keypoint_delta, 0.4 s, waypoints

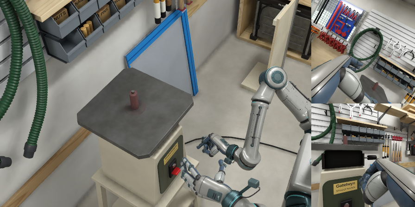R 93 1441 1012, -78 62 10, -24 -45 86, 0, tips 22 45 80, 18 50 119, 6 36 87, -9 31 78, -20 32 71. L 74 1045 680, -10 23 97, 98 21 5, 93, tips 15 10 122, 21 -103 119, 4 -105 123, -13 -106 119, -28 -102 98. Camera 2379, -5 75 66, 100 6 0

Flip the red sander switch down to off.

R448648483490485519491480517t500500501i500500500m500500500r500500500l501500501 L500500500500500499500500499
